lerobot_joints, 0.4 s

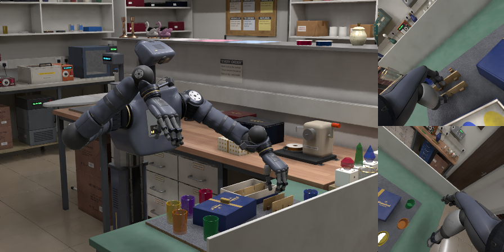R joints 85 54 -45 102 69 -102 36, 549 -308 356, 0 0 -100, 100 0 0, 96, tips 15 -12 123, 21 106 124, 4 106 125, -13 107 122, -28 104 102. L joints 50 33 -46 100 33 -85 42, 608 171 87, 0 1 -100, -100 3 0, 22, tips 15 -28 124, 24 -65 125, 6 -66 125, -10 -40 66, -21 -39 60. Torso joints 691. Base. Camera 1796 -1343 737, -73 66 -21, 67 74 -1
{"right_j1.pos": 85.0, "right_j2.pos": 54.4, "right_j3.pos": -45.2, "right_j4.pos": 101.8, "right_j5.pos": 68.9, "right_j6.pos": -102.5, "right_j7.pos": 35.7, "right_grip.pos": 100, "right_thumb_x.pos": 14.9, "right_thumb_y.pos": -12.0, "right_thumb_z.pos": 123.1, "right_index_x.pos": 21.1, "right_index_y.pos": 105.6, "right_index_z.pos": 124.2, "right_middle_x.pos": 3.9, "right_middle_y.pos": 106.3, "right_middle_z.pos": 125.3, "right_ring_x.pos": -12.5, "right_ring_y.pos": 106.7, "right_ring_z.pos": 121.6, "right_little_x.pos": -28.2, "right_little_y.pos": 104.4, "right_little_z.pos": 102.2, "left_j1.pos": 49.9, "left_j2.pos": 33.5, "left_j3.pos": -46.4, "left_j4.pos": 100.3, "left_j5.pos": 33.0, "left_j6.pos": -84.6, "left_j7.pos": 42.4, "left_grip.pos": 23, "left_thumb_x.pos": 15.0, "left_thumb_y.pos": -28.1, "left_thumb_z.pos": 123.9, "left_index_x.pos": 23.7, "left_index_y.pos": -65.4, "left_index_z.pos": 125.5, "left_middle_x.pos": 6.3, "left_middle_y.pos": -65.6, "left_middle_z.pos": 125.2, "left_ring_x.pos": -9.9, "left_ring_y.pos": -40.2, "left_ring_z.pos": 65.9, "left_little_x.pos": -21.4, "left_little_y.pos": -39.4, "left_little_z.pos": 59.8, "t1.pos": 691.5, "forward.pos": 0.0, "left.pos": 0.0, "turn_left.pos": 0.0}

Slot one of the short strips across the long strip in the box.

{"right_j1.pos": 85.0, "right_j2.pos": 54.4, "right_j3.pos": -45.2, "right_j4.pos": 101.8, "right_j5.pos": 68.9, "right_j6.pos": -102.5, "right_j7.pos": 35.7, "right_grip.pos": 100, "right_thumb_x.pos": 14.9, "right_thumb_y.pos": -12.0, "right_thumb_z.pos": 123.1, "right_index_x.pos": 21.1, "right_index_y.pos": 105.6, "right_index_z.pos": 124.2, "right_middle_x.pos": 3.9, "right_middle_y.pos": 106.3, "right_middle_z.pos": 125.3, "right_ring_x.pos": -12.6, "right_ring_y.pos": 106.7, "right_ring_z.pos": 121.6, "right_little_x.pos": -28.2, "right_little_y.pos": 104.3, "right_little_z.pos": 102.2, "left_j1.pos": 47.5, "left_j2.pos": 33.4, "left_j3.pos": -46.9, "left_j4.pos": 99.6, "left_j5.pos": 31.0, "left_j6.pos": -81.8, "left_j7.pos": 43.3, "left_grip.pos": 15, "left_thumb_x.pos": 15.1, "left_thumb_y.pos": -30.3, "left_thumb_z.pos": 124.0, "left_index_x.pos": 23.7, "left_index_y.pos": -62.6, "left_index_z.pos": 125.5, "left_middle_x.pos": 6.3, "left_middle_y.pos": -63.5, "left_middle_z.pos": 125.2, "left_ring_x.pos": -9.9, "left_ring_y.pos": -40.2, "left_ring_z.pos": 66.9, "left_little_x.pos": -21.4, "left_little_y.pos": -38.4, "left_little_z.pos": 59.8, "t1.pos": 691.5, "forward.pos": 0.0, "left.pos": 0.0, "turn_left.pos": 0.0}
